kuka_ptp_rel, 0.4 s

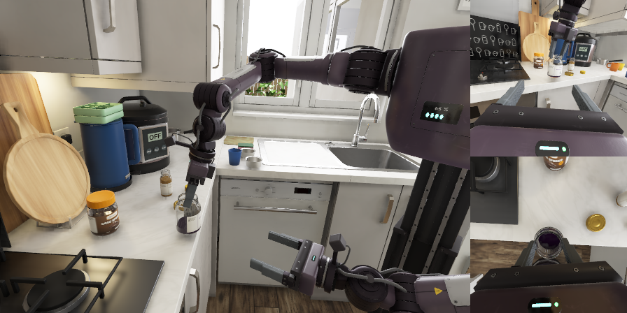R joints 100 79 -115 98 -65 -14 -35, 471 -480 129, 22 -17 -96, -60 -80 0, 54. L joints 51 6 -121 70 43 7 -116, 423 -235 85, 32 -95 0, -95 -32 0, 98. Torso joints 891. Camera 801 42 477, -65 -68 -34, -73 68 4

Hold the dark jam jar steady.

R: PTP_REL {A1 -1.94, A2 -4.45, A3 2.71, A4 11.83, A5 -3.73, A6 -4.36, A7 11.48}
R: GRIP(44.0)
